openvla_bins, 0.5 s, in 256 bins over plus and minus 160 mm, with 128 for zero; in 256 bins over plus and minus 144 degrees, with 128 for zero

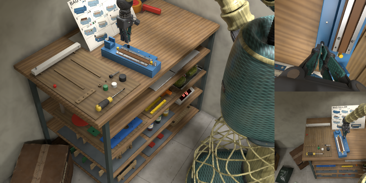R -66 -298 1993, -1 72 70, -63 54 -56, 5. Base. Camera 1276, 0 -71 -70

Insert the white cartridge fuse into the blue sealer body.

128 129 129 128 128 128 5 128 128 128
